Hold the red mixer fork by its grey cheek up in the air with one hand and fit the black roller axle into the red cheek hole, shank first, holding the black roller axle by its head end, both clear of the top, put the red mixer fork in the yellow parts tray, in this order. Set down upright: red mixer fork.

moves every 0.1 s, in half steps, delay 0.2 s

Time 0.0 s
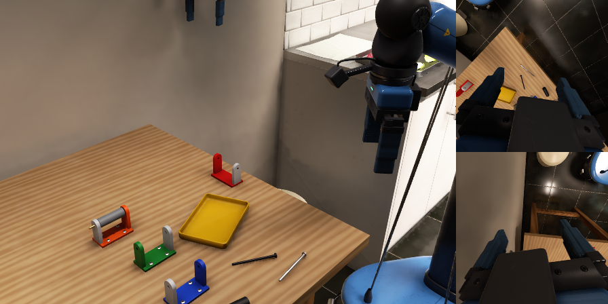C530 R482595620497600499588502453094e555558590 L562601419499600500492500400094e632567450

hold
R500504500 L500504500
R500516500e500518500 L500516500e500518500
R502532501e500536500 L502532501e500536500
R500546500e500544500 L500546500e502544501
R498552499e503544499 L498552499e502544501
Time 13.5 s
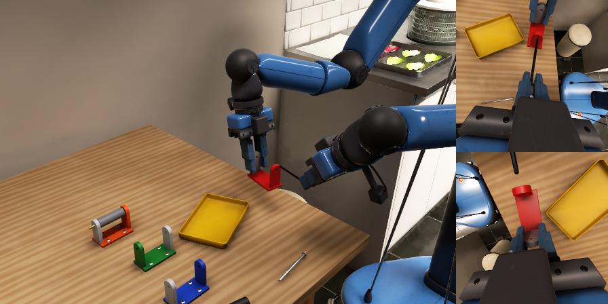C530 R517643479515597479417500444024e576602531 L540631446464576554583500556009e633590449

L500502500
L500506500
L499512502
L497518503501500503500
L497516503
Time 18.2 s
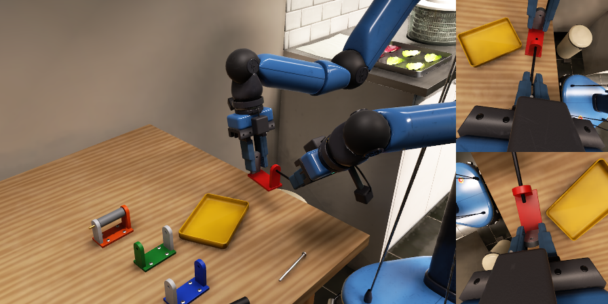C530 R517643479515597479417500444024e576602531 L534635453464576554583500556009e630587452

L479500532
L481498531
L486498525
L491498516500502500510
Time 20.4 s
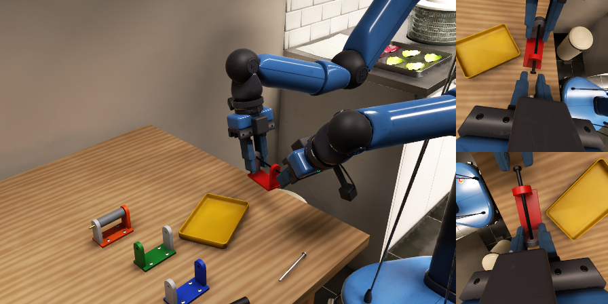C530 R517643479515597479417500444024e576602531 L531638459464576555584500555017e627585454

L500498500
hold
hold
hold
L498498506
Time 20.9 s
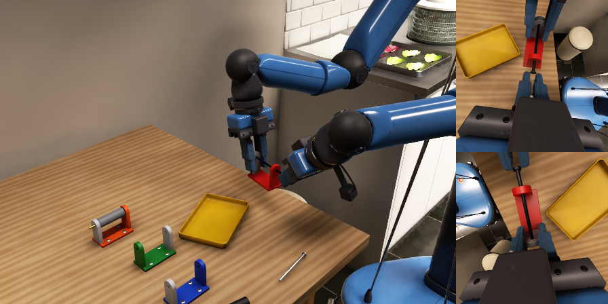C530 R517643479515597479417500444024e576602531 L531638459464576555584500555009e627585453

L494498510
L492498514
L491500516
L491498516
L493498512
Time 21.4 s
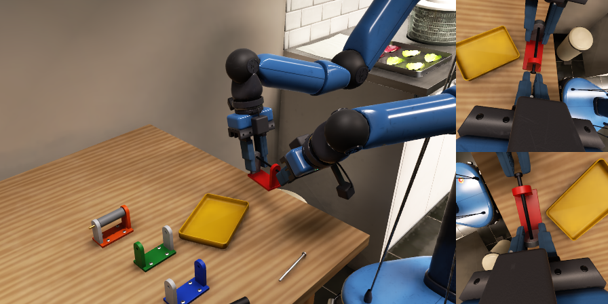C530 R517643479515597479417500444024e576602531 L530638461464576555584500555009e626584455

L494498509
L498500506
L498498506
hold
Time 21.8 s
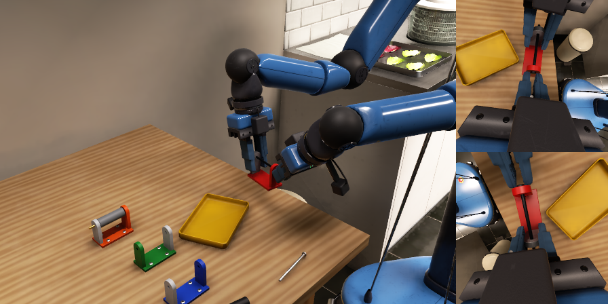C530 R517643480515597479417500445024e576602531 L528638463464576554584500555009e624582455

hold
L499500504502500501511
hold
hold
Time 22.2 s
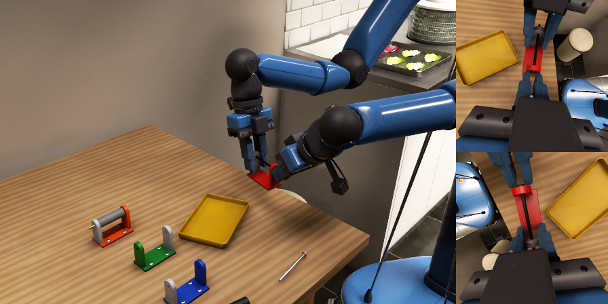C530 R517643480514597479417500445024e576602531 L528638463464576555584500555009e624582455

L500498504500500500500
hold
hold
L503500499500500500504
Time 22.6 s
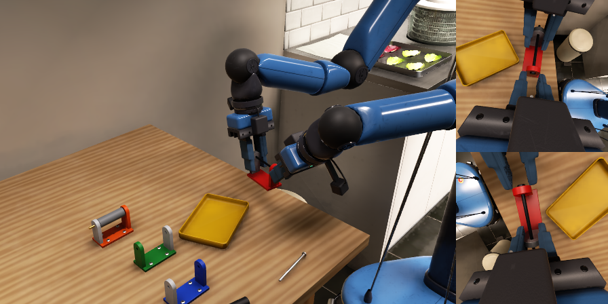C530 R517643480514597479417500445024e576602531 L528638463464576554583500555020e624582455

L507500492
R499500497 L518498477500498500507
R493500495500506500500 L527494459500492500500
R485500490500514500500 L529488454500484500503
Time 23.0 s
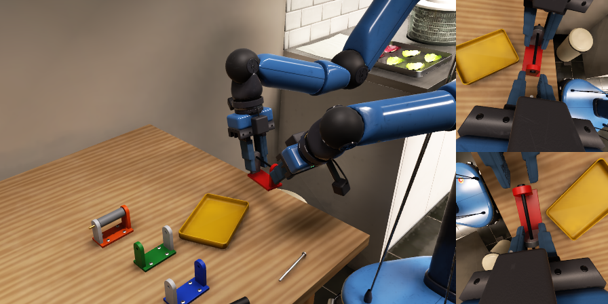C530 R517644479515597479417500444024e576602531 L530638461464576554583500556031e626584455

R476504484499522502500 L523484458502474501500
R468506479499528502500 L519482462500468500503
R461506474500534500500 L518480464500466500500
R458508475500536500500 L518480466500468500503
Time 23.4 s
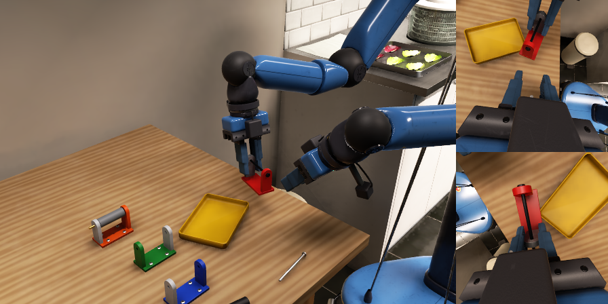C530 R512645476511597477409500458024e574600529 L535635451454576547571500570037e636594454

R456508474500536500500 L516482470500472500500
R457508472499536502500 L511486477500480500500
R459508473499538502500 L509492484500486500500
R460512476500536500500 L506496491500492500500
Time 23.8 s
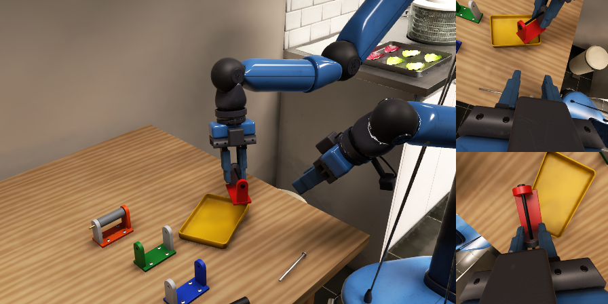C530 R502647470504597475401500485024e568594525 L538631445446576536555500583040e642600455

R463516479500532500500
R472526484499524502500
R486542492499512502500
R496544499
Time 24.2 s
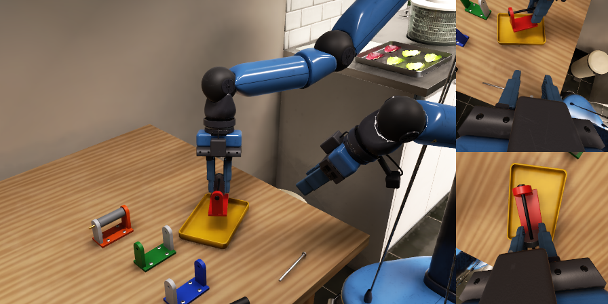C530 R494651465498597475400500509024e563586521 L539631443444576534552500585040e643601455

R502530501
R502516501
R500512500
R500508500
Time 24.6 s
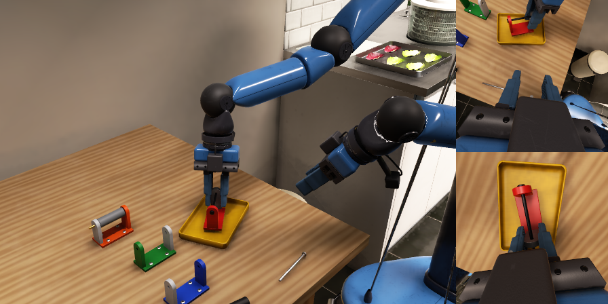C530 R494659464497597475401500510024e562584520 L539631443445576534552500585040e643601455

hold
hold
R502502501500500500518
hold
hold
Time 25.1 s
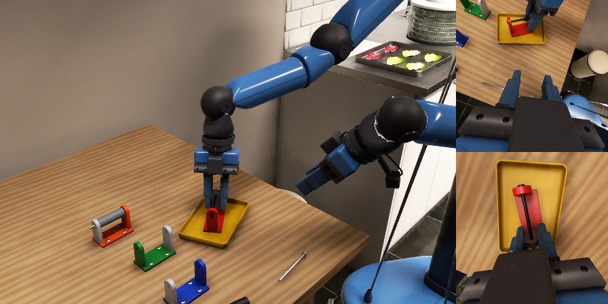C530 R494660464497597475401500510024e561583520 L539631443445576534552500585040e643601455

hold
L500498500
hold
R499494502
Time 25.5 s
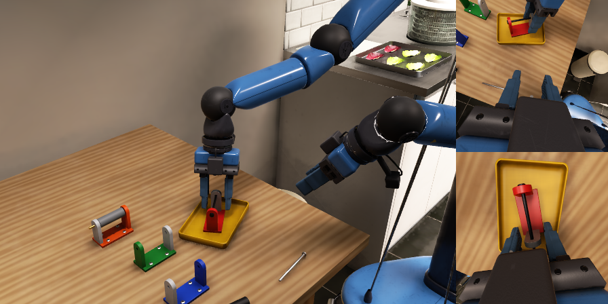C530 R494660464497597475401500510042e561583520 L539631443445576534552500585040e643601455

R500484504
R501468509
R502452512
R503436514500500500504
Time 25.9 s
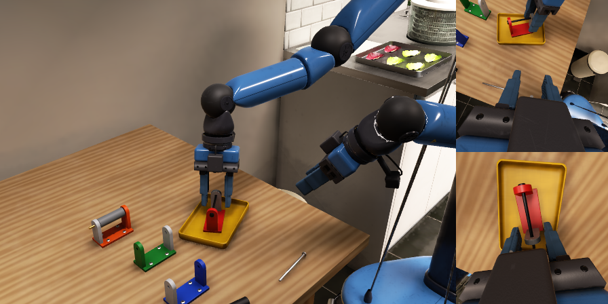C530 R494656465497597475401500510042e563586521 L539631443445576534552500585040e643601455

R501422513
R501420513501500498507
R503424510
R501440507
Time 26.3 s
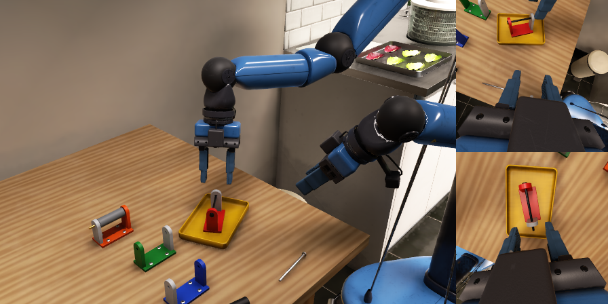C530 R494641468497597475401500511049e564589524 L539631443445576534552500585040e643601455

R500460504
R499478502500500500500
R500490500
hold
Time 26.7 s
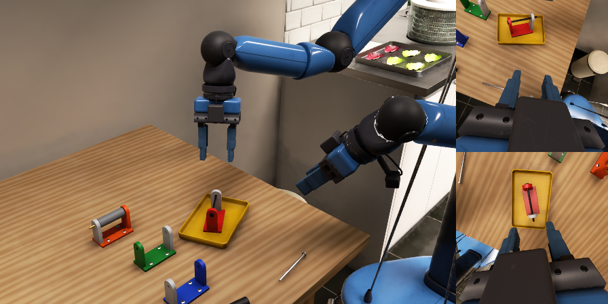C530 R494631469497597475401500511049e564589524 L539631443445576534552500585040e643601455

hold
hold
hold
hold
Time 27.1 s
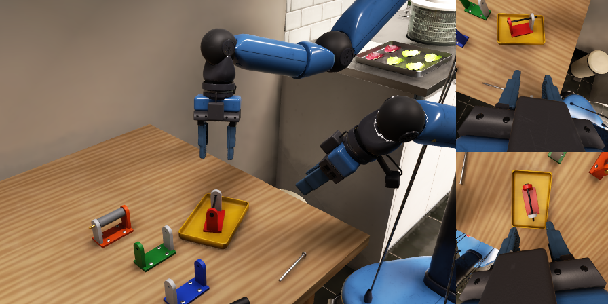C530 R494631469497597475401500511049e564589524 L539631443445576534552500585040e643601455

hold
hold
hold
hold
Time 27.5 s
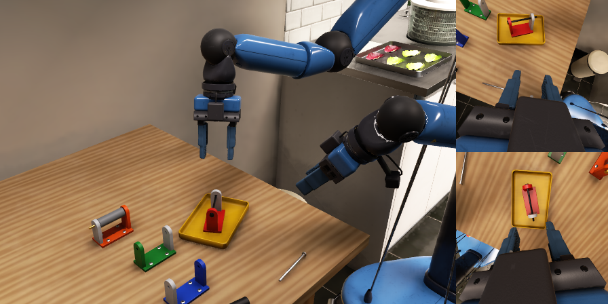C530 R494631469497597475401500510049e564588524 L539631443445576534552500585040e643601455

done
